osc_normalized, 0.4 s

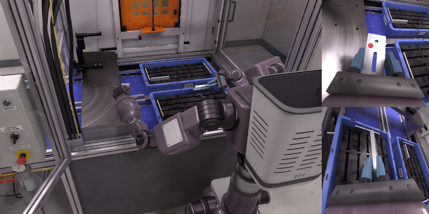R 641 -14 1026, 28 85 -44, 82 3 58, 9. L 713 535 1020, 87 -20 -45, -23 -97 1, 50. Camera -674 629 1922, 77 -19 -60, -22 -97 1

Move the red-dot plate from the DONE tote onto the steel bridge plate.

[0.169, 0.107, -0.326, -0.040, 0.437, -0.027, 1.00, -0.013, 0.616, 0.030, -0.003, 0.132, 0.317, 0.14]
